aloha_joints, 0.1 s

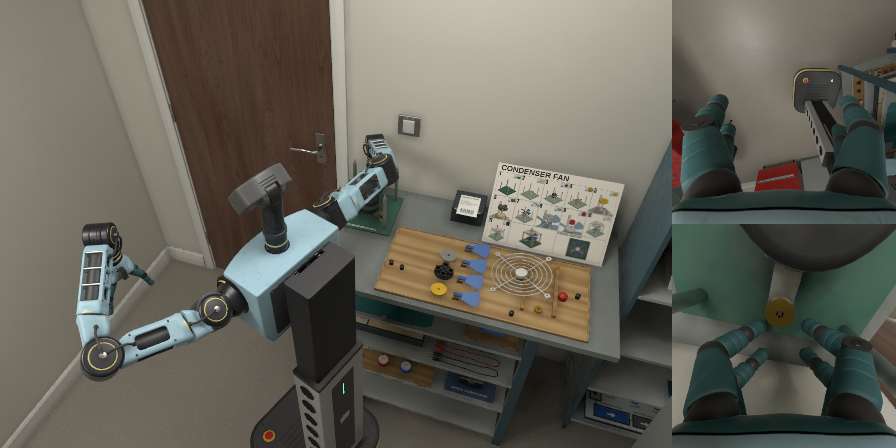R joints 59 97 -84 56 -72 71 102, 264 -731 43, 0 0 -100, 82 57 0, 36, tips 19 -26 131, 19 26 131, -19 26 131, -19 -26 131. L joints 129 80 -94 121 -65 115 -44, 339 320 314, 0 0 -100, 0 -100 0, 112, tips 19 66 131, 19 -66 131, -19 -66 131, -19 66 131. Torso joints 732. Base. Camera -752 657 1457, 48 -54 -69, -77 -64 -4
[2.247, 1.389, -1.649, 2.107, -1.139, 2.002, -0.761, 1.00, 0.019, 0.066, 0.131, 0.019, -0.066, 0.131, -0.019, -0.066, 0.131, -0.019, 0.066, 0.131, 1.028, 1.689, -1.472, 0.985, -1.261, 1.238, 1.779, 0.32, 0.019, -0.026, 0.131, 0.019, 0.026, 0.131, -0.019, 0.026, 0.131, -0.019, -0.026, 0.131, 0.732, 0.000, 0.000, 0.000]

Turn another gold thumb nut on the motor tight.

[2.247, 1.389, -1.649, 2.108, -1.139, 2.002, -0.762, 1.00, 0.019, 0.066, 0.131, 0.019, -0.066, 0.131, -0.019, -0.066, 0.131, -0.019, 0.066, 0.131, 1.023, 1.674, -1.464, 0.978, -1.228, 1.325, 1.777, 0.32, 0.019, -0.026, 0.131, 0.019, 0.026, 0.131, -0.019, 0.026, 0.132, -0.019, -0.026, 0.131, 0.732, 0.000, 0.000, 0.000]
